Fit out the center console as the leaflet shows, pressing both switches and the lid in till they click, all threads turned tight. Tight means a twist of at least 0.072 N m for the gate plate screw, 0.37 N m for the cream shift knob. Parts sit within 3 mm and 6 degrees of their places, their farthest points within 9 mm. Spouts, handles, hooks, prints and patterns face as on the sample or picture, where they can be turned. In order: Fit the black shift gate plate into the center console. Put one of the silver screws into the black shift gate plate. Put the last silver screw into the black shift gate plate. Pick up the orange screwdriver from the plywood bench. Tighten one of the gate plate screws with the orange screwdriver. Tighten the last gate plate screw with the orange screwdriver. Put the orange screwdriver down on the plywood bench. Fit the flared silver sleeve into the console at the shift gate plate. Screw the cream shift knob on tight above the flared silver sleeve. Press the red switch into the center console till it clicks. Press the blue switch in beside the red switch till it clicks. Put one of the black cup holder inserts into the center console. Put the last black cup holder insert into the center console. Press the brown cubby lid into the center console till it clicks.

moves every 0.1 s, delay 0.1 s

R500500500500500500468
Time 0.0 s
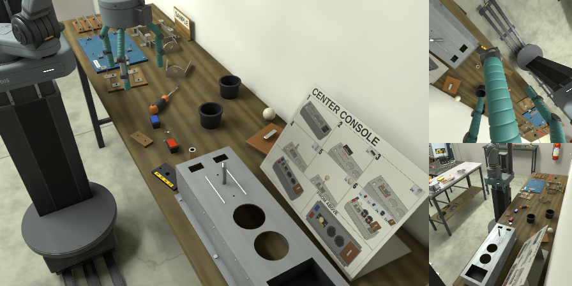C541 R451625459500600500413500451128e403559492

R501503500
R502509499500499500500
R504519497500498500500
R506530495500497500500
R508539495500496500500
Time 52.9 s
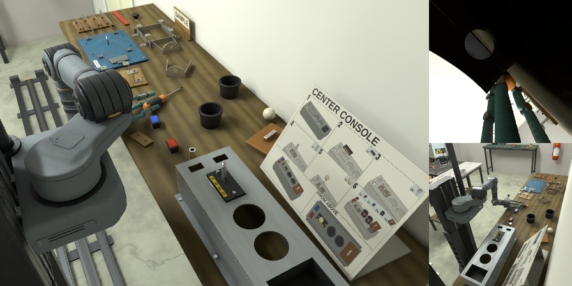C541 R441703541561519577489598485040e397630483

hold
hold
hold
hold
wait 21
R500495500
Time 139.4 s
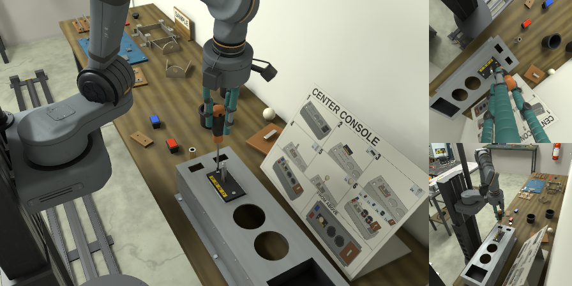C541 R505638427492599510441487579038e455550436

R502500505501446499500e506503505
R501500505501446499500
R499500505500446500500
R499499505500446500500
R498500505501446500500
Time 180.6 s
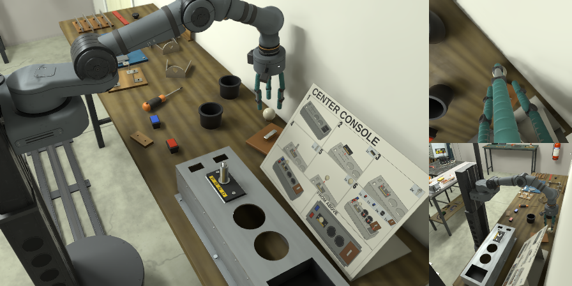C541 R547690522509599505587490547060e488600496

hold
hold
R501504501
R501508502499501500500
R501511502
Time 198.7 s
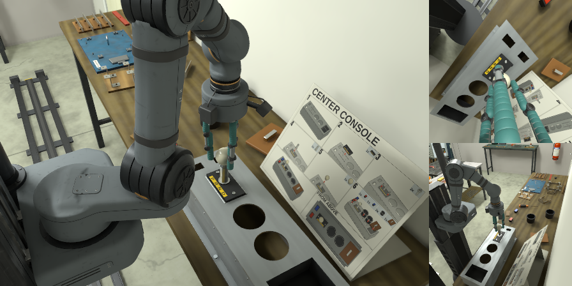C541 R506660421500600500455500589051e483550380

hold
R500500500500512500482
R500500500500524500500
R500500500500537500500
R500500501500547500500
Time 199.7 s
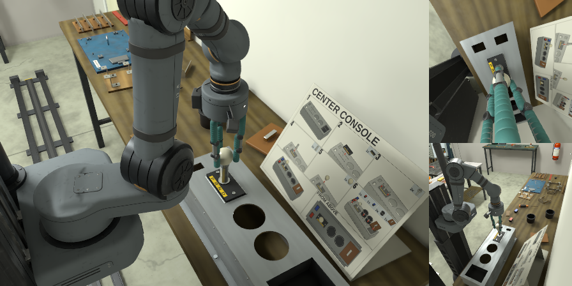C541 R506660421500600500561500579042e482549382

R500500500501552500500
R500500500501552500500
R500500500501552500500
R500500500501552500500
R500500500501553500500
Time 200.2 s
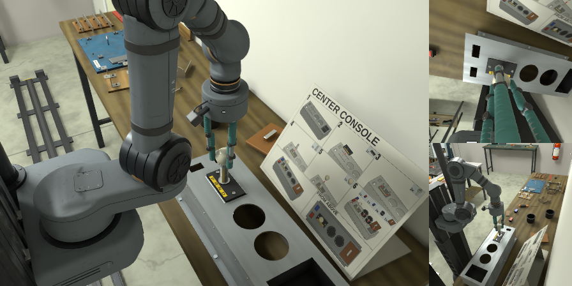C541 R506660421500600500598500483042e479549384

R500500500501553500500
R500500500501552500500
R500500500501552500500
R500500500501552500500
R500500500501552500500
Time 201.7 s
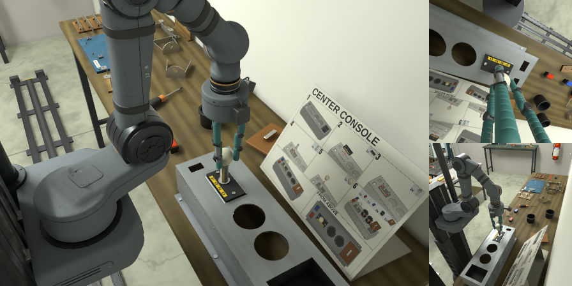C541 R506661421500600500400500503042e468548396

R499500500500528500510
R499500500500504500509
R499500500500482500500
R501500500500464500500
R501500500500452500500
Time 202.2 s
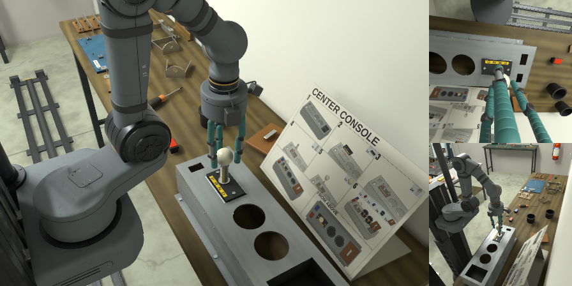C541 R506660421501600500401501515051e468548397

R500500500500448500500
R500500500500448500500
R500500500500448500500
R500500500500448500500
R500500500500448500500
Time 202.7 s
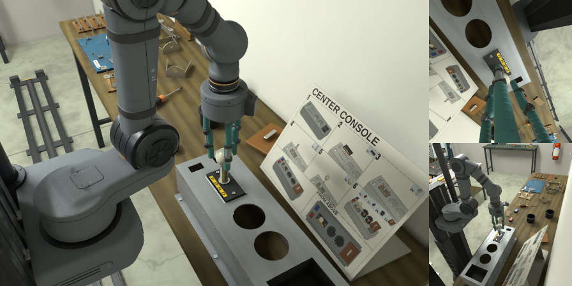C541 R506661421501600500433501426051e471548393

R500500500500448500500
R501500500500448501500
R501500500500449501500
R500500500500448500500
R500500500500448500500
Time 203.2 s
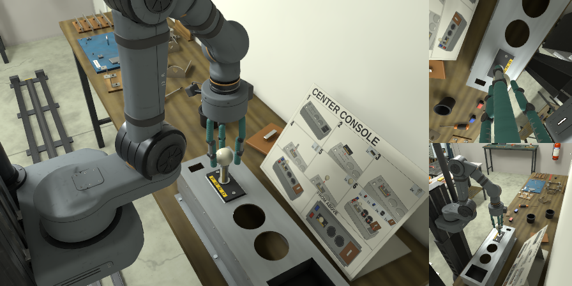C541 R506661421501600500526500403051e475548389

R500500500500448501500
R500500500500449501500
R500500500500449500500
R500500500500448500500
R500500500500447500500
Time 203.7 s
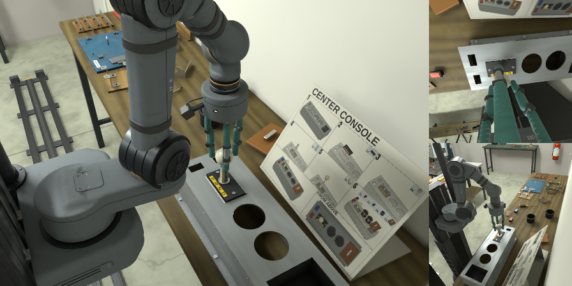C541 R506661421500600500595500469051e478549385

R500500500500448500500
R500500500500448500500
R500500500500448501500
R500500499500448501500
R500500500500448500500
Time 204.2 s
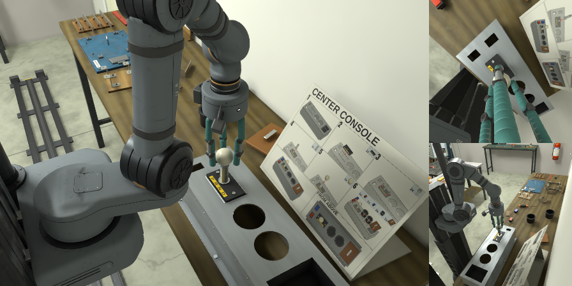C541 R506661421500600500578500563051e481549383

R500500500500448500500
R500500500500448500500
R500500500500448500500
R500500500500450500500
R500500500500459500500
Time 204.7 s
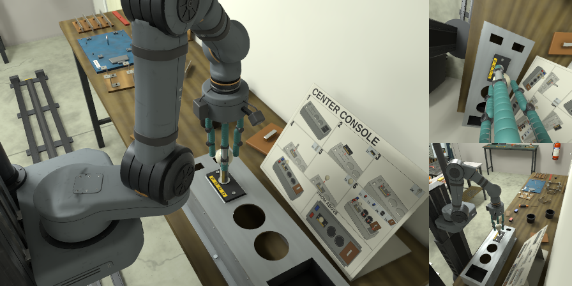C541 R506661421500600500489500599051e483550381

R500500500500471500500
R500500500500484500500
hold
hold
R501500500500511500482
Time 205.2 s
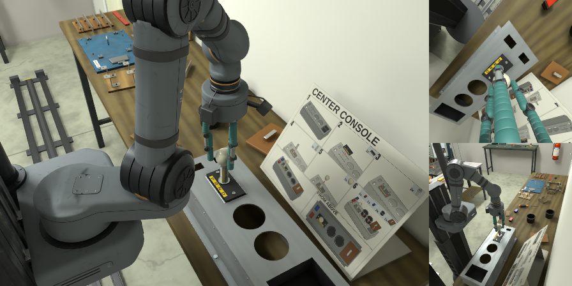C541 R506661421500600499454500589051e484550381

R500500500500524500500
R500500500500538500500
R500500500500547500500
R500500500500551500500
R500500500500552500500
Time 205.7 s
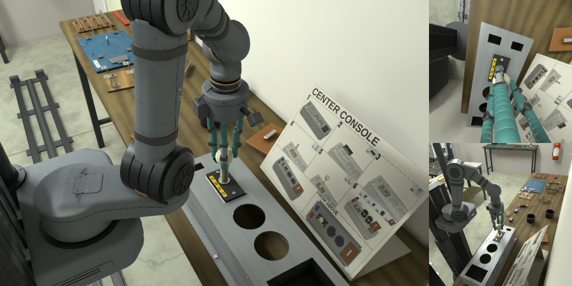C541 R506661421500600500515500599042e483550381

R500500500500552500500
R500500500500552500500
R500500500500552500500
R500500500500552500500
R500500500500553500500
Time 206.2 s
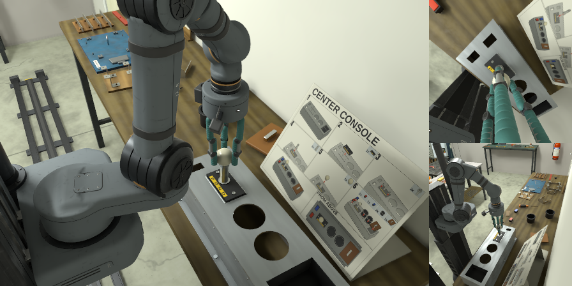C541 R506661421500600500591500542041e482549383

R500500500500552500500
R500500500500552500500
R500500500500553500500
R500500500500552500500
R500500500500552500500
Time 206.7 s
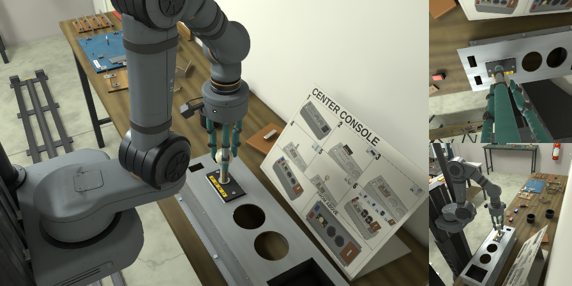C541 R506661421500600500584500446041e479549385

R500500500500552500500
R500500500500552500500
R500500500500552500500
R499500500500552500500
R499500500500552500500
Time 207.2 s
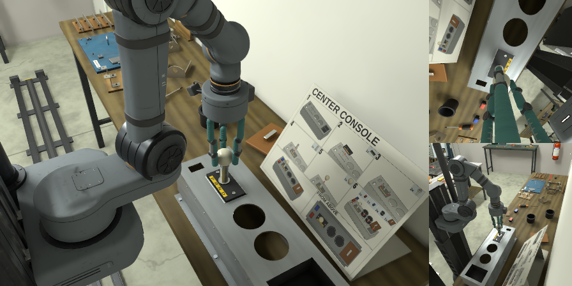C541 R506661421500600500500500400041e475549388

R500500500500552500500
R500500500500552500500
R500500500500552500500
R500500500500552500500
R500500500500552500500
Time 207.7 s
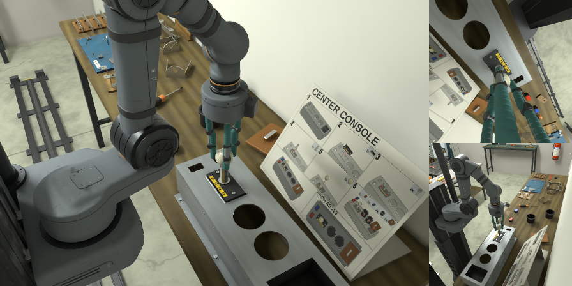C541 R506661421500600500416500446041e471548393

R500500500500552500500
R500500500500550500500
R500500500500541500500
R500500500500527500510
R500500500500504500500
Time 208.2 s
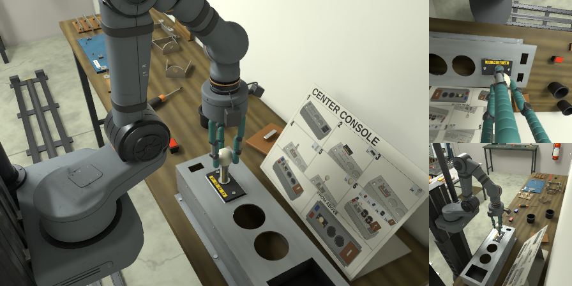C541 R506661421500600500404500529041e468549398

R500500500500482500500
R500500500500464500500e504500490
R500500500500453500500
R500500499501448500500
R500500500501448500500
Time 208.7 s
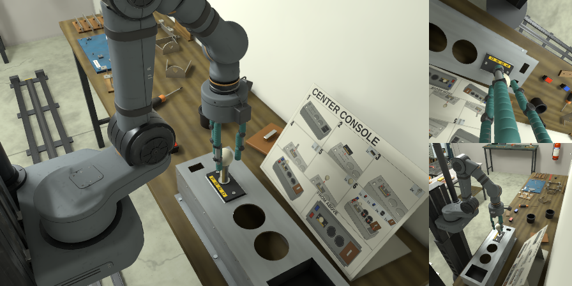C541 R506661421501600500403501476051e469549395

R500500500500448500500
R500500500500448500500
R500500500500448500500
R500500500500448500500
R500500500500448500500
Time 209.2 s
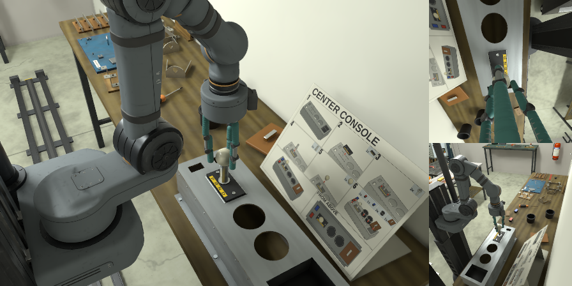C541 R506661421501600500467501405051e472549390

R500500500500448501500
R500500500500448501500
R500500501500448500500
R500500500500448500500
R500500500500449500500
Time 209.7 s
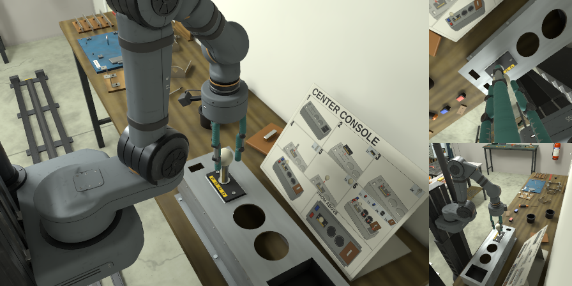C541 R506661421501600500562500422051e477549386

R500500500500449500500
R500500500500448500500
R500500500500448500500
R500500500500448500500
R500500500500448500500
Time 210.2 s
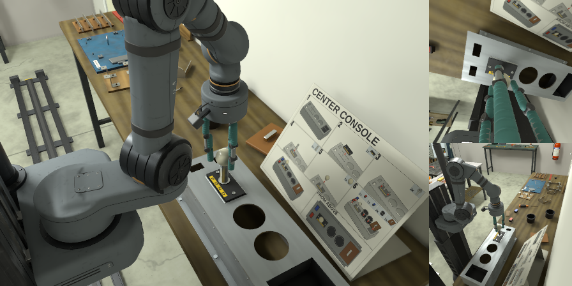C541 R506661421500600500600500509051e480549384

R500500500500448500500
R500500500499448500500
R500500500499447500500
R500500500500448500500
R500500500500448500500
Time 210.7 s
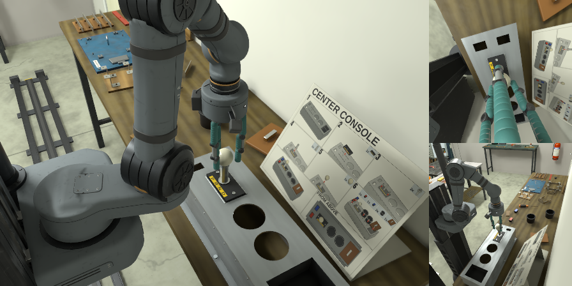C541 R506661421500600500546500589051e482550382

R501500500500448500500
R501500500500450500500
R500500500500459500500
R500500500500471500500
R500500500500484500500
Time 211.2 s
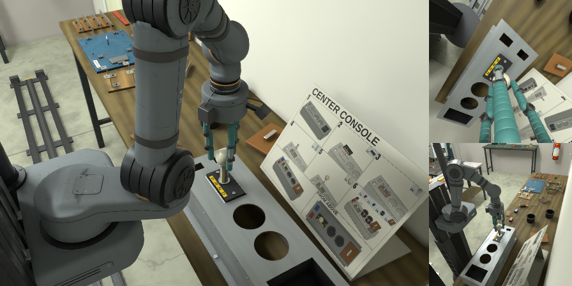C541 R506661421500600500461500592051e484550381

hold
hold
R500500500500512500482
R500500500500524500500
R500500500500537500500
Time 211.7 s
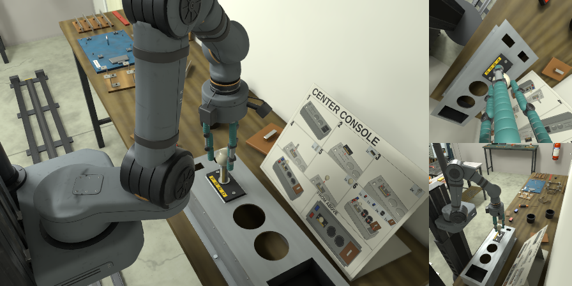C541 R506661421500600500464500593049e484550381

R500500500500547500500
R500500500500552500500
R500500500500553500500
R500500500500552500500
R500500500500552500490
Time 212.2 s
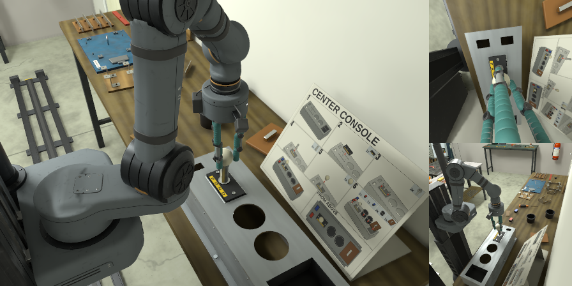C541 R506661421500600500543500590041e483550382

R500500500501552500500
R500500500501552500500
R500500500501552500500
R500500500501552500500
R500500500501553500500
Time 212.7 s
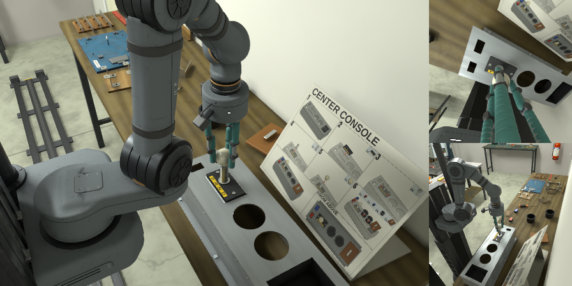C541 R506661421500600500600500503041e481549384

R500500500501552500500
R500500500501552500500
R500500500501552500500
R500500500501552500500
R500500500501552500500
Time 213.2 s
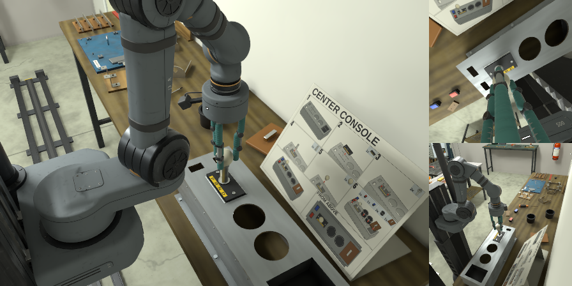C541 R506661421500600500557500418041e478549386

R500500500501553499500
R500500500501552499500
R500500500501552499500
R500500500500552499500
R500500500500552499500
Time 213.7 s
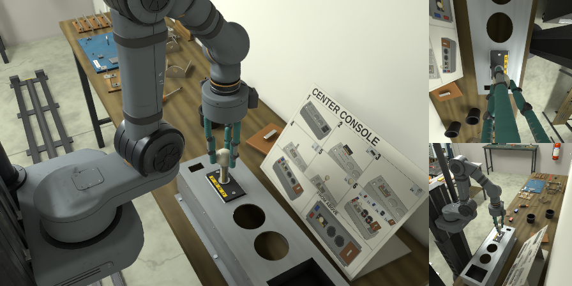C541 R506661421500600500462500408041e474549390

R500500500500552499500
R500500500500552499500
R500500500500551500500
R500500500500552500500
R500500500500551500500
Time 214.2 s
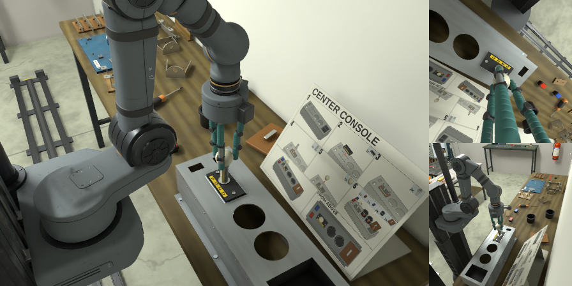C541 R506661421500600500402500482041e470549395

R500500500500541500500
R500500500500527500510
R500500500500504500500
R500500500500482500500
R500500500500464499500e505499491
